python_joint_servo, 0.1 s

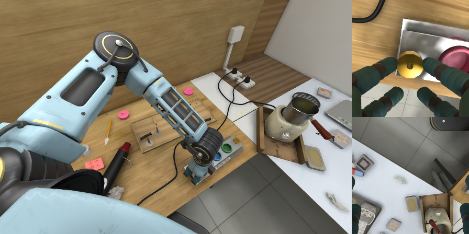R joints 35 136 -10 110 138 -104 -83, 271 -411 470, 0 0 -100, 0 100 0, 112, tips 19 -66 131, 19 66 131, -19 66 131, -19 -66 131. L joints 98 17 -124 118 -97 58 78, 317 35 62, -2 -1 -100, 93 -37 -1, 23, tips 18 19 131, 19 -20 131, -19 -15 130, -19 16 130. Torso joints 683. Base. Head 26 51. Camera 120 32 627, 56 27 -78, 44 -90 0
right.servo_j([0.620, 2.380, -0.168, 1.923, 2.405, -1.819, -1.441])
right.gripper.move(0.112)
right.move_thumb(0.019, -0.066, 0.131)
right.move_index(0.019, 0.066, 0.131)
right.move_middle(-0.019, 0.066, 0.131)
right.move_ring(-0.019, -0.066, 0.131)
left.servo_j([1.717, 0.305, -2.164, 2.061, -1.695, 1.010, 1.368])
left.gripper.move(0.023)
left.move_thumb(0.018, 0.019, 0.131)
left.move_index(0.019, -0.020, 0.131)
left.move_middle(-0.019, -0.015, 0.130)
left.move_ring(-0.019, 0.016, 0.130)
torso.move(0.683)
base.move(0.000, 0.000, 0.000)
head.move(0.450, 0.899)

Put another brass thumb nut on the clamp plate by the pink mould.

right.servo_j([0.620, 2.380, -0.169, 1.923, 2.405, -1.819, -1.441])
left.servo_j([1.698, 0.301, -2.176, 2.045, -1.711, 0.996, 1.366])
left.gripper.move(0.008)
left.move_thumb(0.018, 0.016, 0.130)
left.move_index(0.019, -0.014, 0.129)
left.move_middle(-0.019, -0.015, 0.131)
left.move_ring(-0.019, 0.016, 0.131)
